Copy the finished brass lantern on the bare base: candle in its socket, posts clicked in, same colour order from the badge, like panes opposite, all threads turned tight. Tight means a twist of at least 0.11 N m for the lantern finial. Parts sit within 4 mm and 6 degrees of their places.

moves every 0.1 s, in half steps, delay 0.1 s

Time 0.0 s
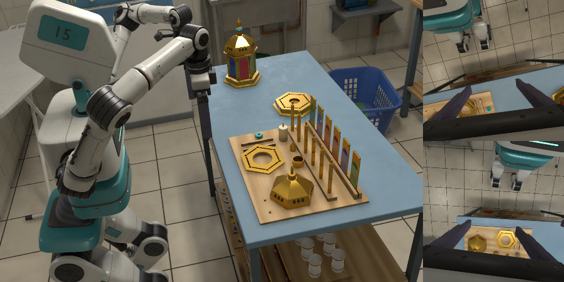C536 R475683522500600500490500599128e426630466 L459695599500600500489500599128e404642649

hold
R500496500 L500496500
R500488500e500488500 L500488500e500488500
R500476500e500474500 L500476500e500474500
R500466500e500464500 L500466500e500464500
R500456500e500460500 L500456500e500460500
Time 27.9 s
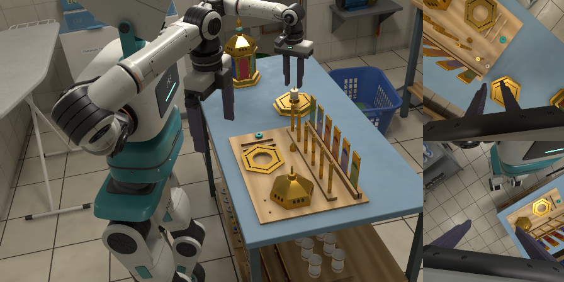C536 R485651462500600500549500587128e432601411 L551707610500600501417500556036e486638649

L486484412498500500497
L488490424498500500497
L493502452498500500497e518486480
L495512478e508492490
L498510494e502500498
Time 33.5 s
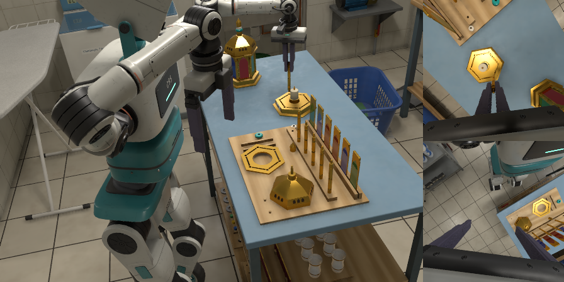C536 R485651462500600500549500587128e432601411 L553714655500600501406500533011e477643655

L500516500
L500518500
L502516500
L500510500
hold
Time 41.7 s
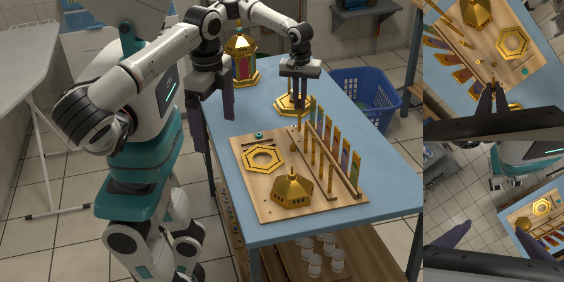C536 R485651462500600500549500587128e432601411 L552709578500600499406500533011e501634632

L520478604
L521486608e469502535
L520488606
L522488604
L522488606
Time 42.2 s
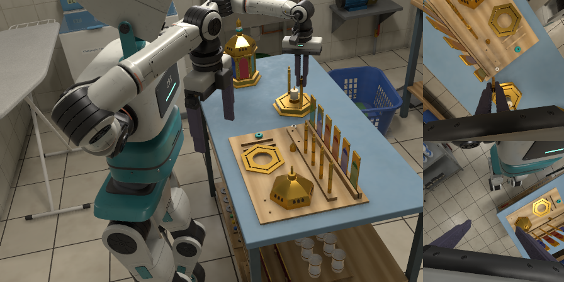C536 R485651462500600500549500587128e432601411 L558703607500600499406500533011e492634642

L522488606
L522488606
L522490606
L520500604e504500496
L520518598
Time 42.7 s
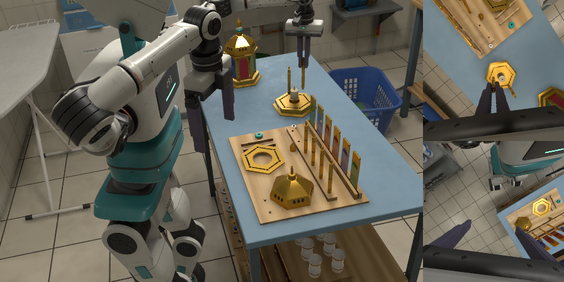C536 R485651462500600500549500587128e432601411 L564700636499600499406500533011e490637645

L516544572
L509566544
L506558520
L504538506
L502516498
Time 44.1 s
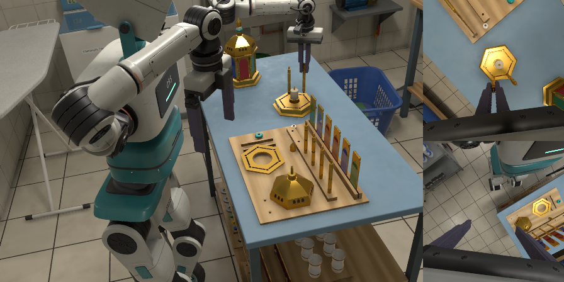C536 R485651462500600500549500587128e432601411 L567715650500600500406500533011e493642644

L500518500
hold
L500502500
hold
L500500500
L500502500
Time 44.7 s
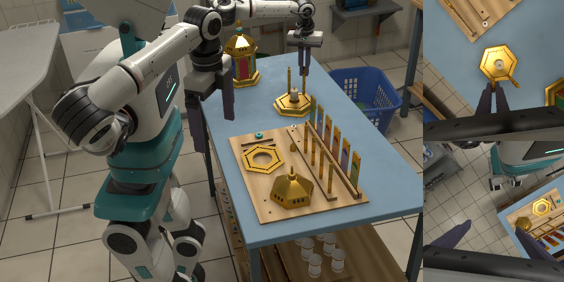C536 R485651462500600500549500587128e432601411 L567718650500600500406500533011e493644644

L500512500
L500522500
L500528500
L500538500
L500538502
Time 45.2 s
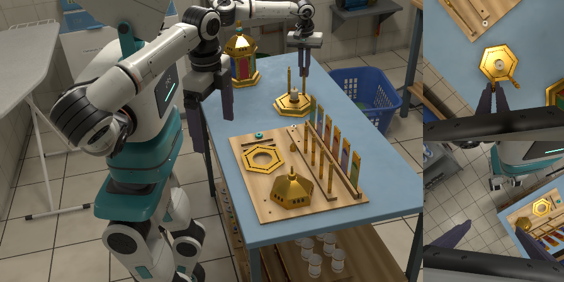C536 R484651462500600500549500587128e432601411 L567719650500600500406500533011e493644643

L500536502
hold
hold
L500524502
L500514502
L500506502
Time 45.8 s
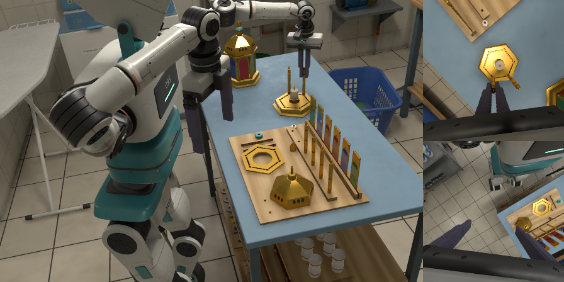C536 R484651462500600500549500587128e432601411 L567720650500600500406500533011e493645643

L500498500
L500496500
hold
hold
L500496500500500500519
hold
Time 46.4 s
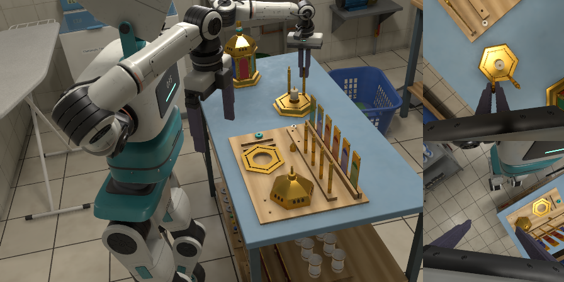C536 R485651462500600500549500587128e432601411 L567720651500600499406500533011e493644644

hold
hold
hold
hold
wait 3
L500486498
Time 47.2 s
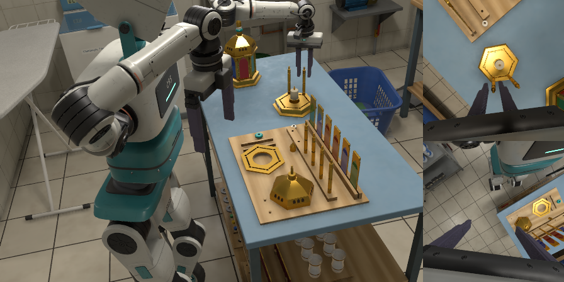C536 R485651462500600500549500587128e432601411 L567719651500600499406500533030e493644644

L500470498
L498448494
L498432482
L493446446e488470504
L488470410
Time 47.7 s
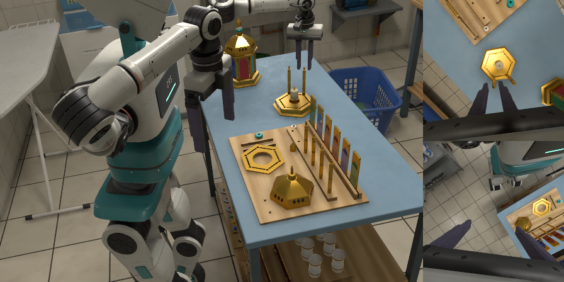C536 R485651462500600500549500587128e432601411 L567709649500600499406500533030e492640644

L488484396
L488488394
L485490392
L485490392
L487490392e519482476
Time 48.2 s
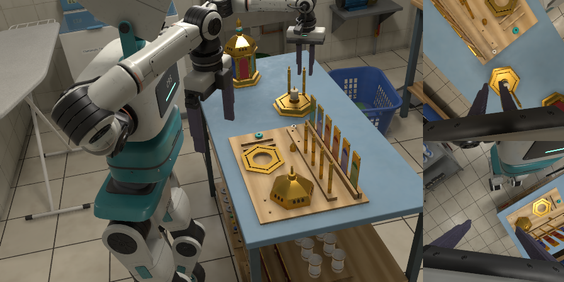C536 R485651462500600500549500587128e432601411 L563703621500600500406500533030e491636644

L486492394
L486492394500500500500
L488492394
L487494392
L485496392e531482451
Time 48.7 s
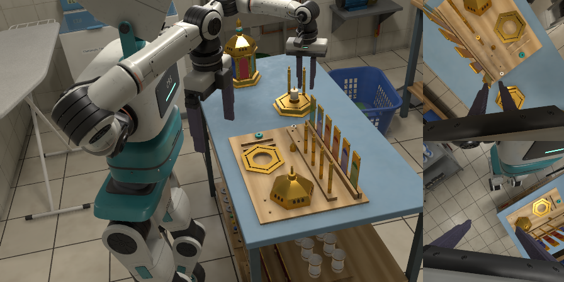C536 R485651462500600500549500587128e432601411 L559700591500600501406500533030e498632635

L486498394
L488502396
L488514404
L490524418
L495528450
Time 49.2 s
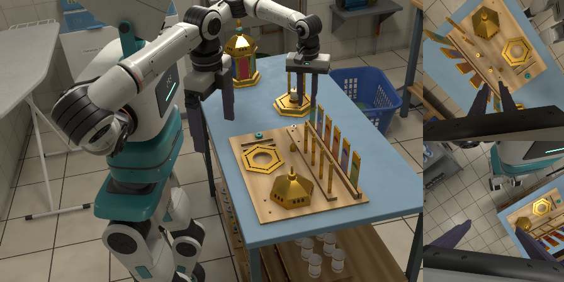C536 R485651462500600500549500587128e432601411 L555701562500600501406500533030e507629619

L498526480
L500514496
hold
hold
hold
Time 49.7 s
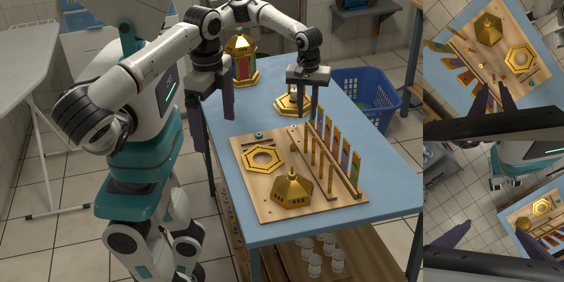C536 R485651462500600500549500587128e432601411 L554706555500600500406500533030e509631615

hold
L500510502
L498520502
L498534502
L500544500e502512500
L498548500
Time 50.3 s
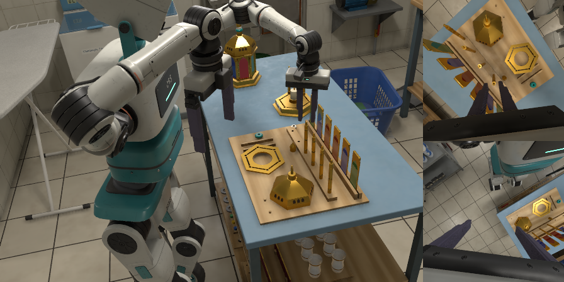C536 R485651462500600500549500587128e432601411 L554710556500600500406500533030e510633616

L500544500
L500534500
L500520500
L500508500
hold
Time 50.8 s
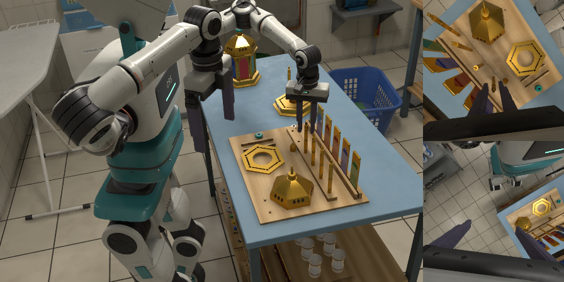C536 R485651462500600500549500587128e432601411 L554721556500600500406500533030e511637615

hold
L500500500500498500471
hold
hold
hold
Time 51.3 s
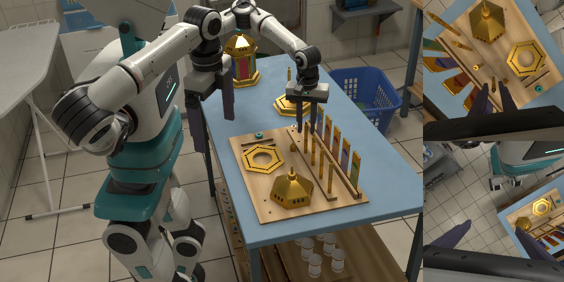C536 R485651462500600500549500587128e432601411 L554721556500600500405500532030e511637615

hold
hold
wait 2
L500486498
L500472504
L497462526
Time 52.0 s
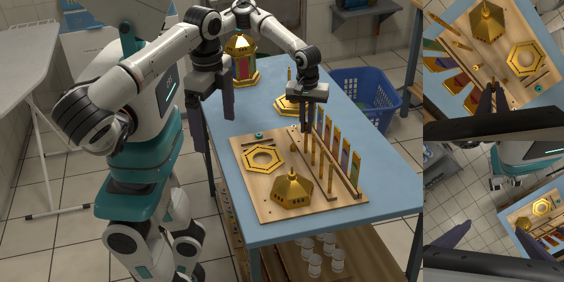C536 R485651462500600500549500587128e432601411 L554720556500600500405500532011e511636615

L491460554
L488468580
L484480600
L484488606e450496573
L484492606
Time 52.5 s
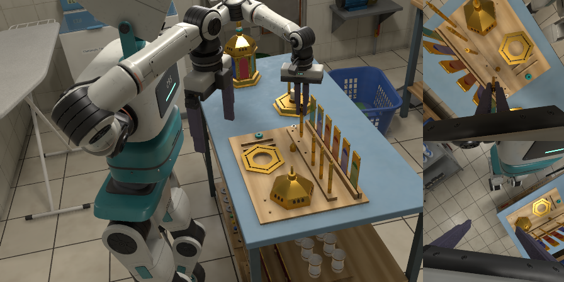C536 R485651462500600500549500587128e432601411 L552711573501600500405501532011e503634629

L484492606
L485492608
L485492608
L484492606
L484492606
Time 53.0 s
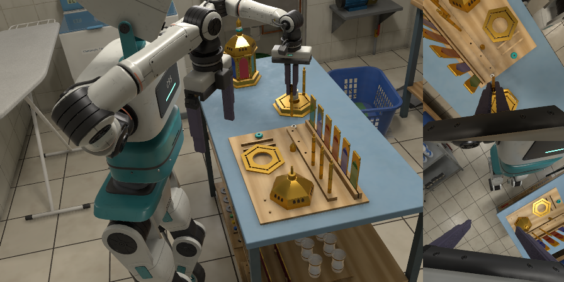C536 R485651462500600500549500587128e432601411 L547709603500600499405500532011e487637648

L484494606
L484500606
L484504604
L486514598502500500500
L488524582
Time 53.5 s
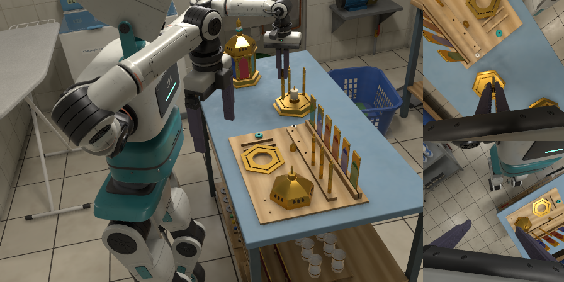C536 R485651462500600500549500587128e432601411 L543708633500600499405500532011e472643658

L493528550
L496526520
L500516504
hold
hold
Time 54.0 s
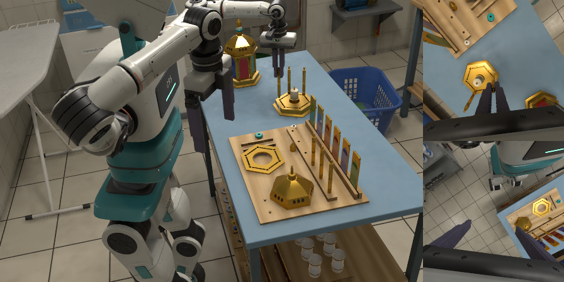C536 R485651462500600500549500587128e432601411 L541715645500600500405500532011e468646660

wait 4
L500506500
L502512500
L502516502
L500516500
L500510500
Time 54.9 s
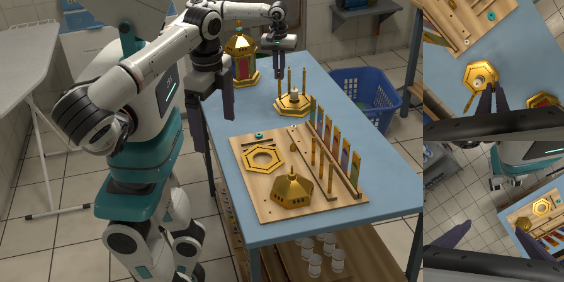C536 R485651462500600500549500587128e432601411 L542716645500600500405500532011e468647660

hold
hold
hold
L500512500
L500522500e500496498
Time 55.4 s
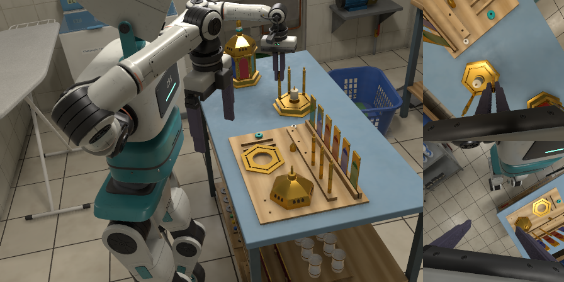C536 R485651462500600500549500587128e432601411 L542718645500600500405500532011e468647660

L500526500
L498536500
L498538502
hold
hold
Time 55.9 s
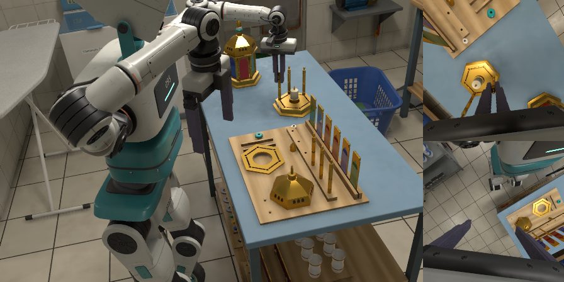C536 R484651462500600500549500587128e432601411 L542720645500600501405500532011e469646659

hold
L500522502
L500514502
L500504500
L500496500
hold
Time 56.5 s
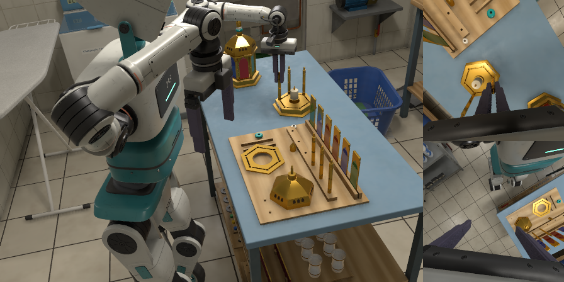C536 R485651462500600500549500587128e432601411 L542720645500600500405500532011e468646660

hold
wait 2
L500496498500500500519
hold
hold
L500496500
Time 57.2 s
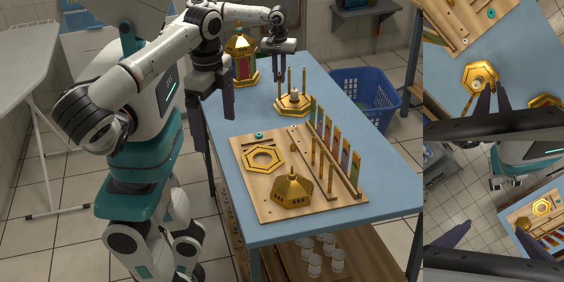C536 R485651462500600500549500587128e432601411 L542720645500600500405500532027e468646660

hold
hold
hold
hold
L500488500
L500470498
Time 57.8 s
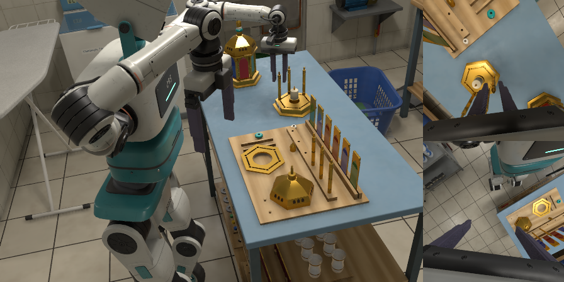C536 R485651462500600500549500587128e432601411 L542719645500600500405500532030e468646660

L500444494
L502430484
L507444448
L514470412e536472481
L518486396
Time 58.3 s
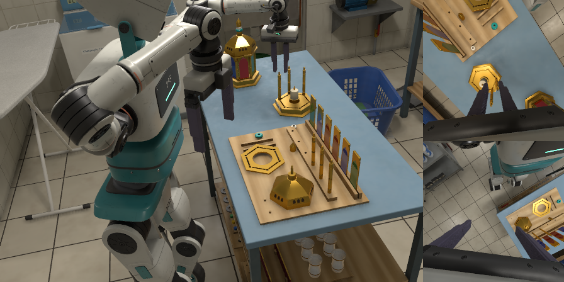C536 R485651462500600500549500587128e432601411 L543705636500600500405500532030e470644659

L517490392
L515492392
L516492394
L517492392
L517494392e553472451
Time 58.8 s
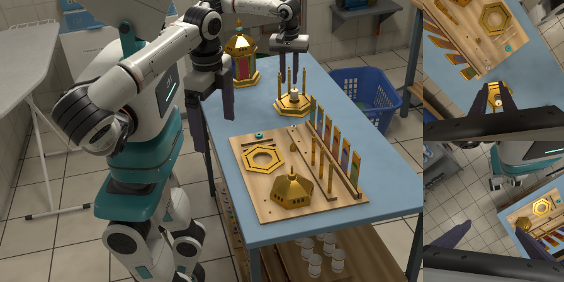C536 R485651462500600500549500587128e432601411 L547702606500600501405500532030e484636650

L516492394e553472445
L518492394e553478439
L518492394e550482435
L518492394e548484429
L516492394e544486425
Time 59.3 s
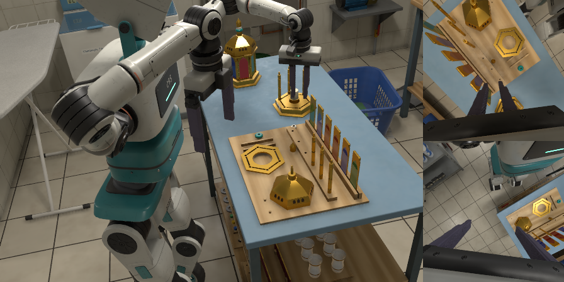C536 R485651462500600500549500587128e432601411 L552700576500600501405500532030e499630633

L515492392e540488419
L517492392
L518498396
L516514408
L512530424
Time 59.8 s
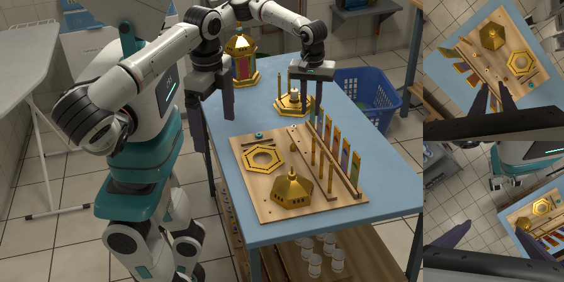C536 R485651462500600500549500587128e432601411 L556699547500600501405499532030e510627608

L507536456498502498500
L504530486
L500516500
hold
L500500500
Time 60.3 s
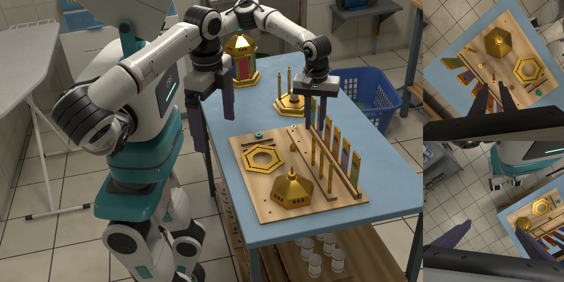C536 R485651462500600500549500587128e432601411 L557706538500600500406500533030e514631599

hold
hold
L500508502
L500520500
L500534500
L500544500
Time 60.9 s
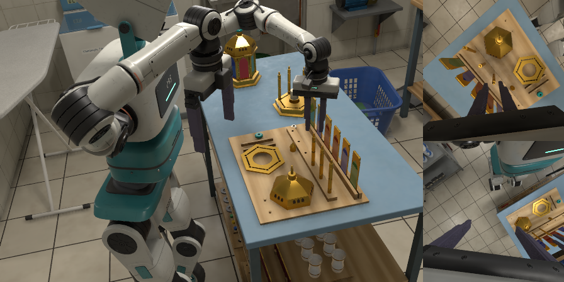C536 R485651462500600500549500587128e432601411 L557708539500600500406500533030e514632599

L500548500
L500544500
L500534500
L500520500
L498510500
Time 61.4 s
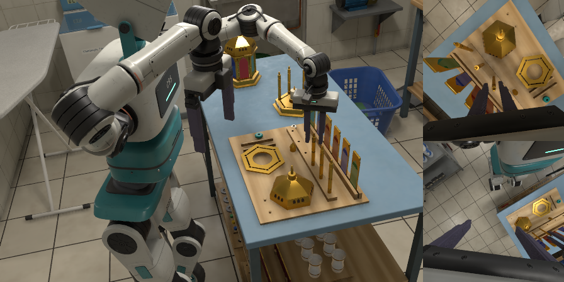C536 R485651462500600500549500587128e432601411 L557720539500600500406500533030e515638599

hold
hold
L502498500500500500471
hold
hold
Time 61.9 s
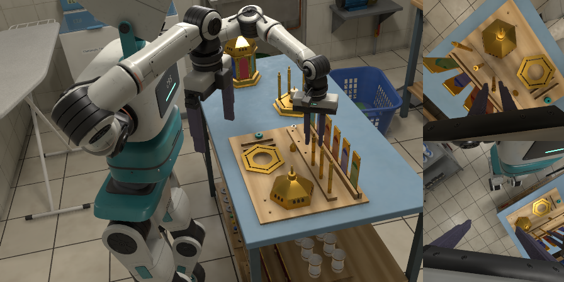C536 R485651462500600500549500587128e432601411 L557721539500600500406500533030e515638599

hold
hold
hold
hold
hold
L500488500e498484498
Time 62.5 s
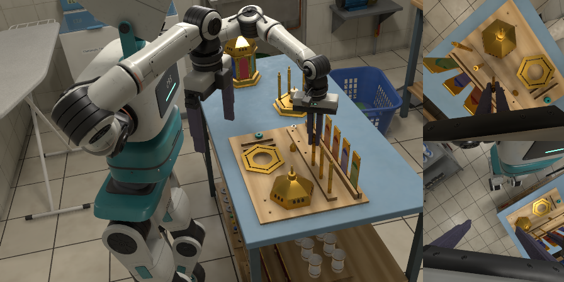C536 R485651462500600500549500587128e432601411 L557721539500600500406500533011e515638599

L500470502e496478502
L496450518
L491442540
L484454570
L478474595
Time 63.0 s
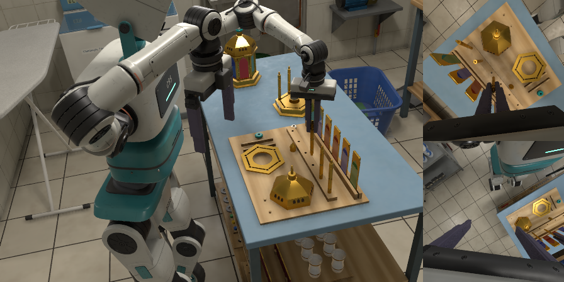C536 R485651462500600500549500587128e432601411 L556710545501600500406501533011e513632604

L476490607
L479498609
L483504608e456502579
L488504606
L497504608
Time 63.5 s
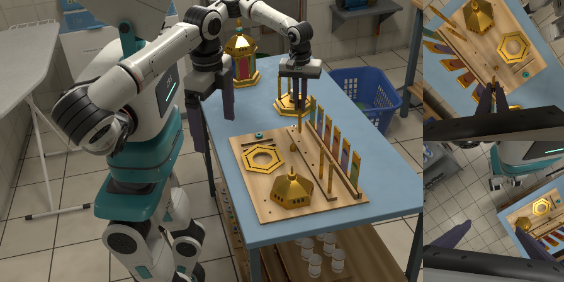C536 R485651462500600500549500587128e432601411 L551708574501600499406501533011e502631629

L507504610
L517504608
L524502605
L534504601
L542504599e494504506
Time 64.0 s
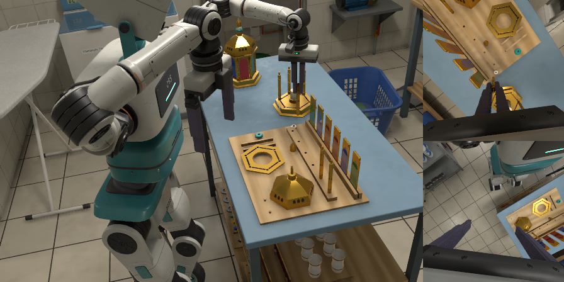C536 R485651462500600500549500587128e432601411 L555709604500600499406500533011e491636644

L546504599e506498496
L548504597e512506492
L546508589e520510486
L542512577
L527516551
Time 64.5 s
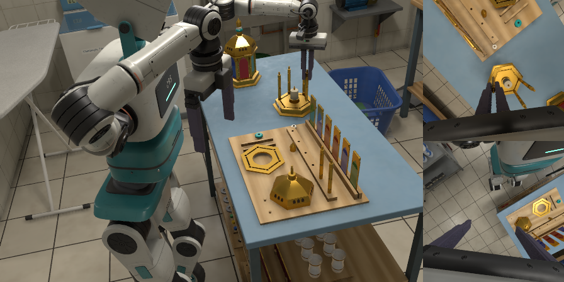C536 R485651462500600500549500587128e432601411 L567711631499600499406500533011e493638643

L515518524
L506512508
hold
hold
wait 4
L500506498
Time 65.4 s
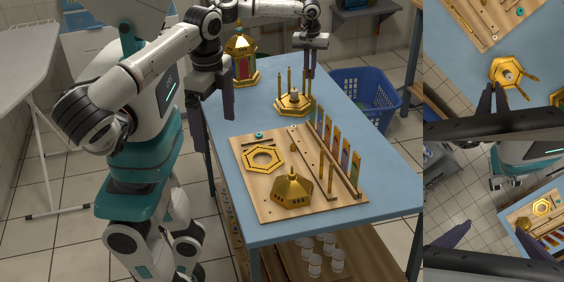C536 R485651462500600500549500587128e432601411 L570714636500600500406500533011e495640641

L500514498
L500518498
L500516500
L500510500
hold
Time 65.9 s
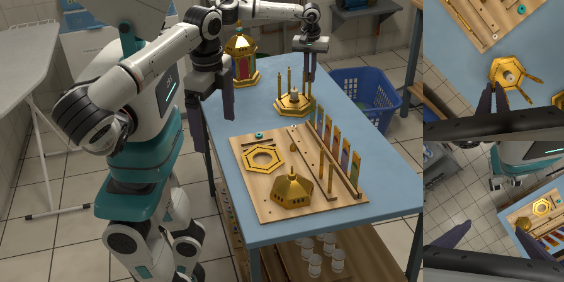C536 R485651462500600500549500587128e432601411 L570718636500600500406500533011e495641641

hold
hold
L500510500
L500522500
L500526500
L500534500
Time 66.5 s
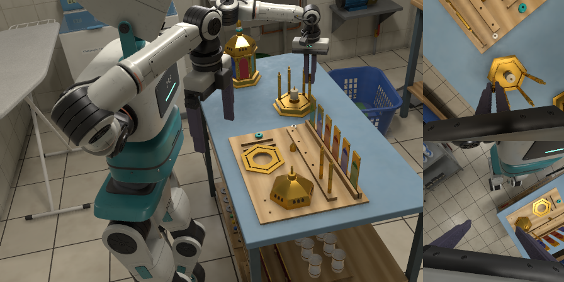C536 R485651462500600500549500587128e432601411 L570719636500600500406500533011e496642640

L500536500
L500536500500500502500
hold
hold
L500524500
